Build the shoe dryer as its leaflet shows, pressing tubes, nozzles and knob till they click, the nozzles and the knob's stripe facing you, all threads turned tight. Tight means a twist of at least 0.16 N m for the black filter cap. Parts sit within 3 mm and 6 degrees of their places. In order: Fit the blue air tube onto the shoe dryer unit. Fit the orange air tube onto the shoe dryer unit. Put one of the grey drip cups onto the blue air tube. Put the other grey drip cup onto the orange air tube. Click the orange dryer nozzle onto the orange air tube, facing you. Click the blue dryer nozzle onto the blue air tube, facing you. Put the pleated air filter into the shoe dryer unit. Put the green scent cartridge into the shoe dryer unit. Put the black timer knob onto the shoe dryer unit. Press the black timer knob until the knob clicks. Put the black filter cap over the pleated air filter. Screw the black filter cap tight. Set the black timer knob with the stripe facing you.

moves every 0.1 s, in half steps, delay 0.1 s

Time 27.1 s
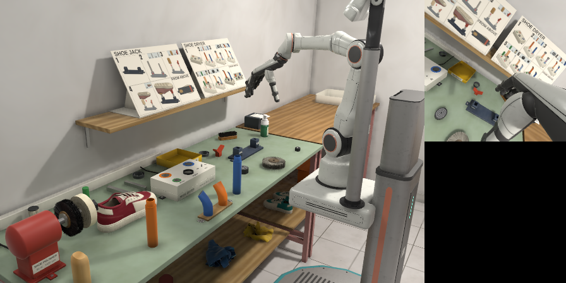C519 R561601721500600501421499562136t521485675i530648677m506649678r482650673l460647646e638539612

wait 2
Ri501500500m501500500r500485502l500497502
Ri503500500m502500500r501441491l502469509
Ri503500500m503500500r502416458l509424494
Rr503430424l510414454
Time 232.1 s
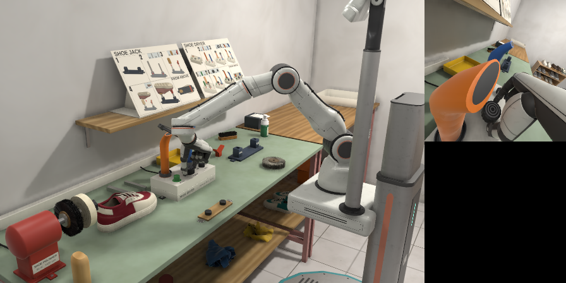C519 R476665650482597517555495583036t515527676i521605678m509563590r486560581l469559574e566561613

Rt505498501m500498510r500495506l502496505
R504496500m499500508r500496506l501497505
R504486498t501501500r500499506l501500503
R506470494m500501503r500501505l501500503
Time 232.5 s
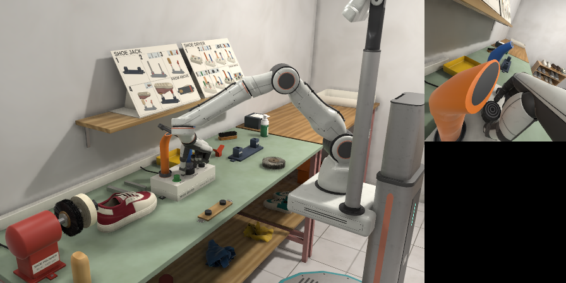C519 R476665650482597517555495583040t521524677i521608678m509561603r486556589l469555580e566561612

R511450483496496496500r500500503l501500503
R514438473493490491500t500498500i500502500r500500502
R514440463491484487500t500496500i500503500m500500501l500500502
R515450453489480483500
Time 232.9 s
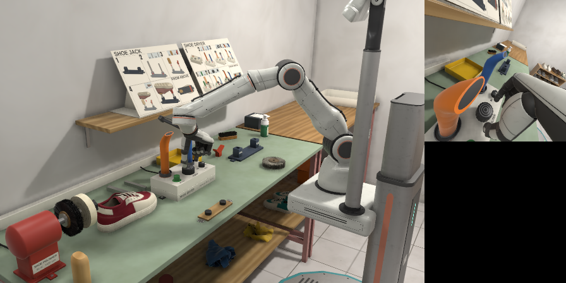C519 R478654645485598513550496586041t521524677i521610678m509562605r486557593l470555583e571558612

R514458447487476479500
R514462447485474477500
R513464449487476477500
R513468453491480479500
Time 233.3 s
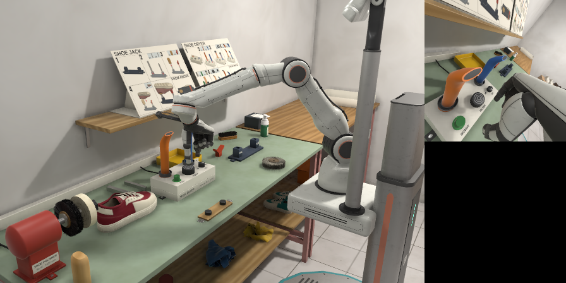C519 R481645633500600502533498594045t521521677i521611678m509562605r486557594l470555584e575555610

R510476467493486486500
R507486480495490492500
R505492492
hold
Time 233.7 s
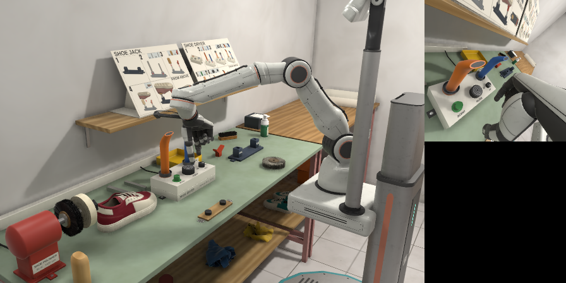C519 R484641626509600499523499597045t521521677i521611678m509562606r486557594l470555584e575555608

R502498500500500498500
hold
hold
hold
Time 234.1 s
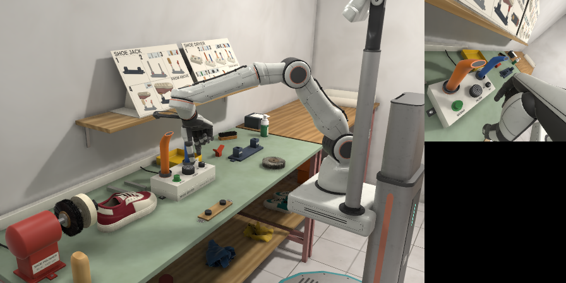C519 R484641626510599499523499597045t521521677i521611678m509562606r486557594l470555584e574555608

R505504514500500506500t500505500i500497500
R510512531501498510500t500511500i500491500
R518520557503496516500t501505500i501497500
R521526580505494522500t501513498i501488498m500500497r500500498l500501498
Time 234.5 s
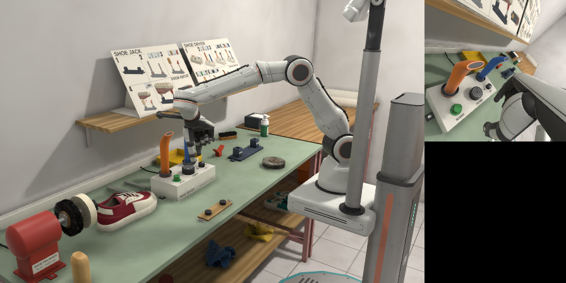C519 R484643631505600499522499598035t521527677i521606678m509562605r486557594l470555584e577553609

R526530596506494526500t500503500i500496500m499500500r500500501l500500501
R527534600508494529500t500503500i500496500m500500501r500500501
R526538596508494527500t500506499i500493499m500501500r500500499l501500500
R520536586508496525500t500501500i500499500m500500501r500499500l501500500
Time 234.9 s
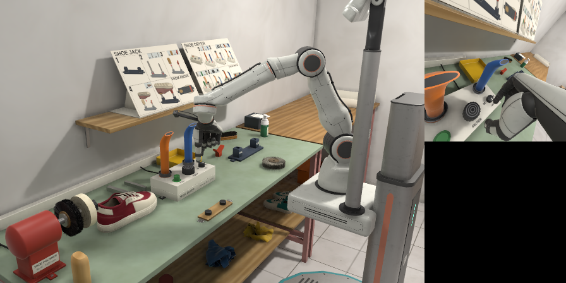C519 R488651652486599503518499598027t521533677i522601678m509562605r486557594l469555585e589546615

R514528563507498518500t500507499i500493499m500500499r500500499l501501499
R509518539505498512500t499496501i499503501m500500501r500500501l500500501
R505508518t500497501
hold
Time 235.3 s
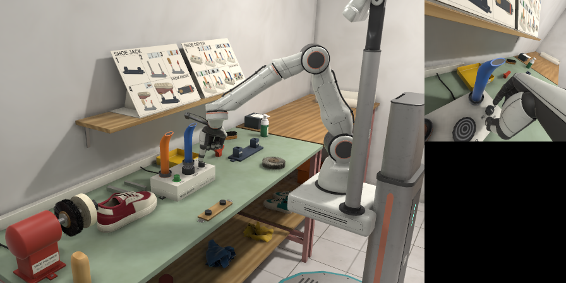C519 R490656664475597506515498599023t521536676i522598678m509562605r486557593l470555584e594544618

Ri500501500
Rt500499500
hold
hold
hold
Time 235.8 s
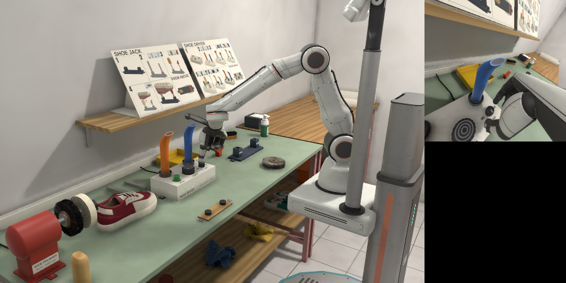C519 R489656664475596507515497599027t521533677i522600678m509562605r486557594l470555585e594544618

R503506510
R505518518
R505528518
R503532514
R501528510
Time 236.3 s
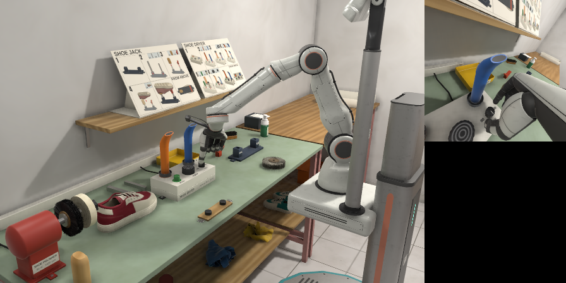C519 R490660666475597506515497599027t521533677i522600678m509562605r486557594l470555585e592545619

R504520504
R504510500
hold
R502498500
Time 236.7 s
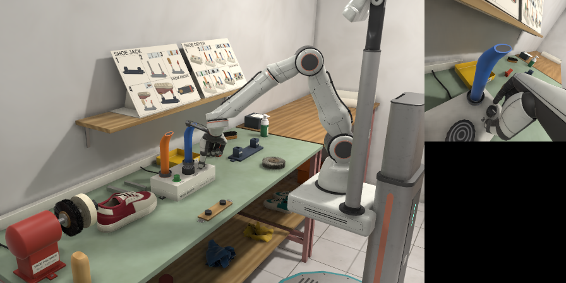C519 R490665668475596507515497599027t521533677i522600678m509562605r486557594l470555585e589546620

Rt500504500i500497500
Rt500506500i500495500
hold
Rt500505500i500495500
Rt500505500i500495500
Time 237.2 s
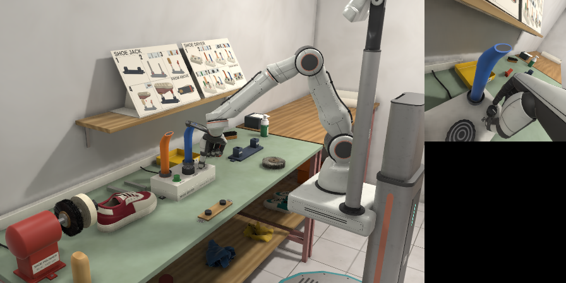C519 R490665668475596507515497599020t521538677i522596678m509562605r486557594l470555585e589546620

Rt500505500i500495500
Rt500505500i500495500
Rt500500499i500495500
Rt500502499i500498499
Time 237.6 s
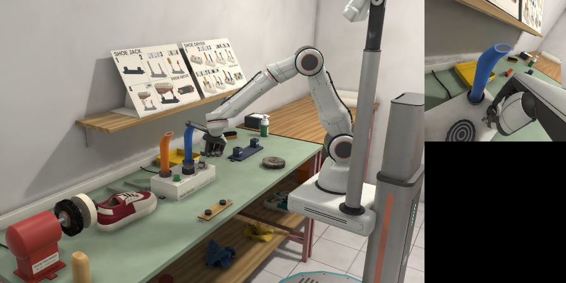C519 R490665668475596507515497599013t522543677i522591678m509562605r486557594l470555585e589546620

Rt500508498i500493498m500500498r500500498l501500498
Rt501515497i502487496m500499495r500500496l501500496
Rt501519495i502483495r500500496
Rm500500495r500500496l501501496
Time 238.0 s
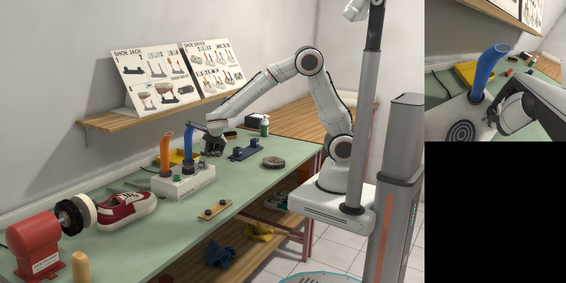C519 R490665668475596507516497599010t521544677i522589678m509562602r486557591l470555582e589546620

Ri502483495m500500495r500500496l501501496
Ri503483495r500500496
Rm500500496r500501496l500501497
Rm500500496r500501496l500501497
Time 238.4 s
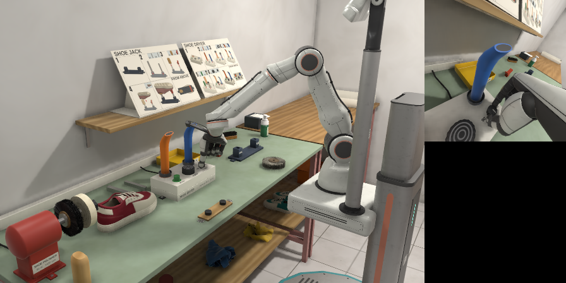C519 R490665668475596507516497599010t521544676i522589678m509562597r486557586l470556578e589546620

Rt502521494i503480494m500500496r500501496l500501497
R502498500500506500500t503526491i504475491m500500496r499501496l500501497
R502498500500512500500t502523493i503478493m500501497
R502498500500516500500m500501497r499502498l500501498
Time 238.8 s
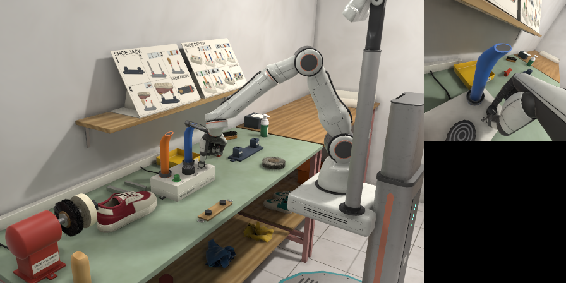C519 R490665668475597507519497598009t521545676i522589678m509562592r486558581l470558574e589546620

R502498500500516500500m500502498l500501499
hold
R504498500t504524493i504477492r500502499
hold
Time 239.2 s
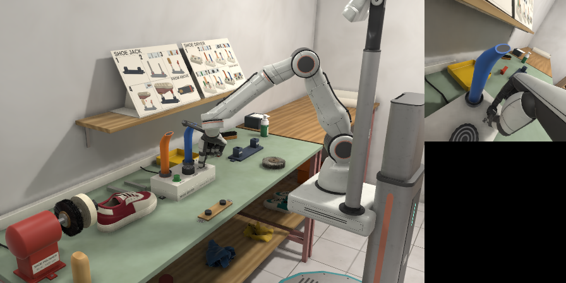C519 R489665667476597509527497596010t520545676i522589678m509564589r486559580l469559572e586548619

Rt505527491i505474490
R504498500500502500500
R502498500500508500500
R502498500500512500500
R502498500500508500500
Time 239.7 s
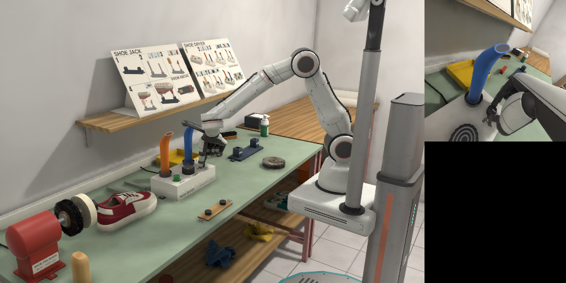C519 R490665667476597510529498596010t521545676i524589678m509564589r486561580l469559572e585548619

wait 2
Rt503514496i501487496
Rt500501500i500499500
Rt500499500i500501500
Rt500498500i500501500
Rt500498500i500502500
Rt500498500i500502500
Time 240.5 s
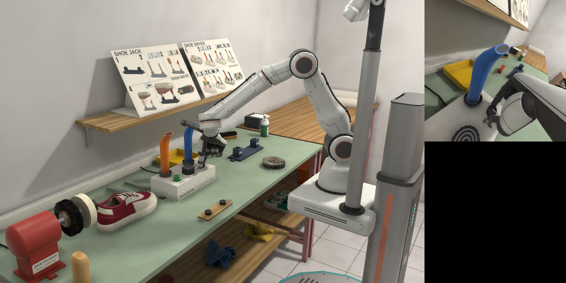C519 R490665667476597511533498595014t520542677i524591678m509564589r486561580l469559572e584549619

Rt501494500i499505500m500498506r500500504l501498504
Rt501495500m500497510r500499506l500498504
Ri498503500m500497511r500495507l501497508
Rm499500509r500497507l500499505
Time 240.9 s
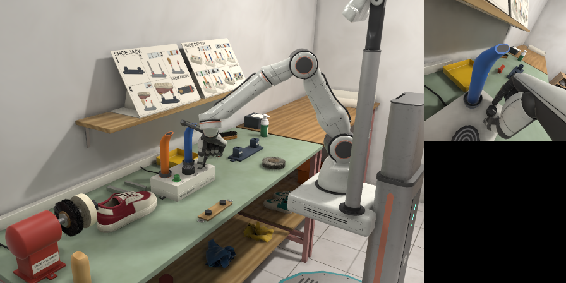C519 R490665667477597511533498595020t521537677i523596678m509561597r486560584l469557576e584549619

R504490500m499500503r500501505l501500504
R506478498m500500503r500501505l501500502
R511458491500498502500m500501503r500500503l501500502
R515438479500492502500m500501503l500500502
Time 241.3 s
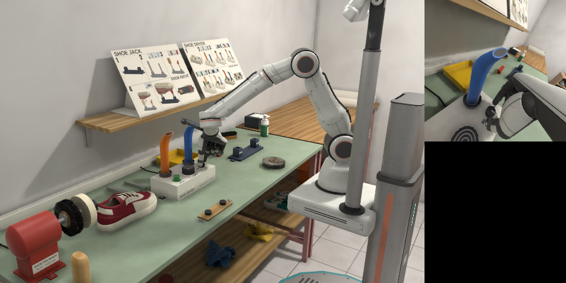C519 R490663667476597511532498595021t521537677i522597678m509561603r486558591l470556582e586548619

R523430461498482500500t501495500i500505500r500499502l500500502
R526434444498472500500t501489500i500511500
R526442436498468500500t500485500i499514500l501499501
R526448436498468500500t500489500
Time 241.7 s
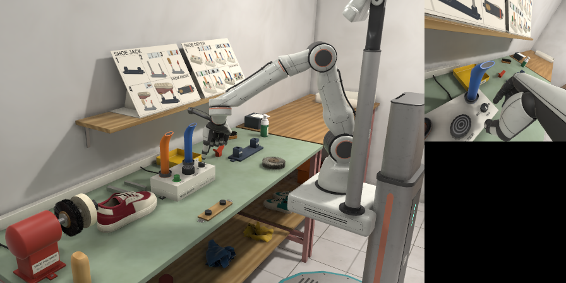C519 R494648657474596506517498599033t521529677i522604678m509562605r486557594l469556584e600542616

R522460447496474500500
R514472465496482500500
R507486480498490500500
R504494494i500501500
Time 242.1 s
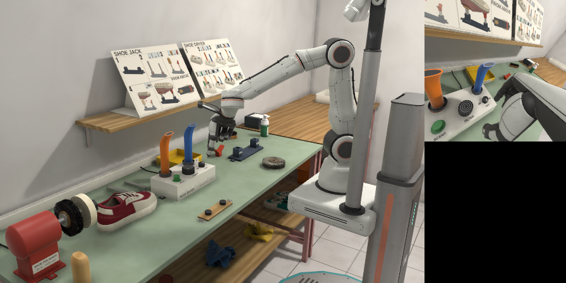C519 R498641646474596501500499600044t521521677i521611678m509562605r486557594l470555584e614539615

R502498500
R502498502498500500500
hold
hold
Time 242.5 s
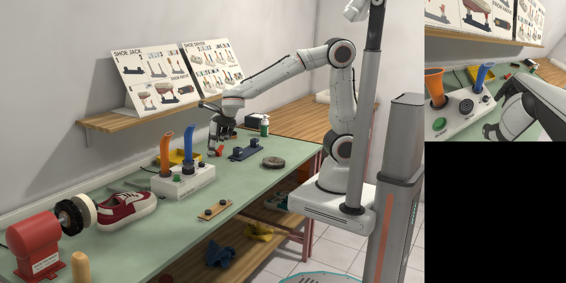C519 R498641646474597500499500600045t521521677i521612678m509562605r486557594l470555584e615538615

hold
hold
hold
hold
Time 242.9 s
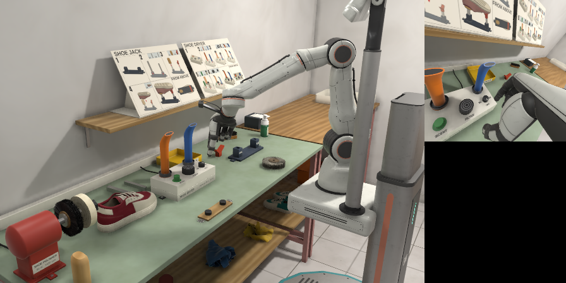C519 R498641646474597500499500600045t521521677i521612678m509562605r486557594l470555584e615538615

hold
hold
hold
hold
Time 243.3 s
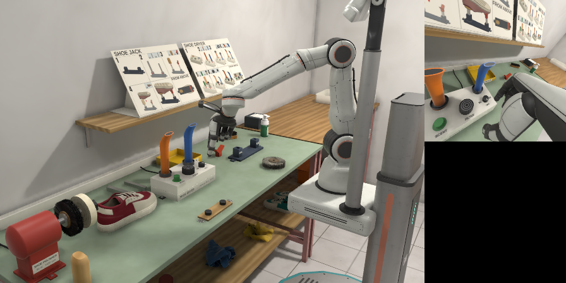C519 R498641646474597500499500600045t521521677i521612678m509562605r486557594l470555584e615538615

done
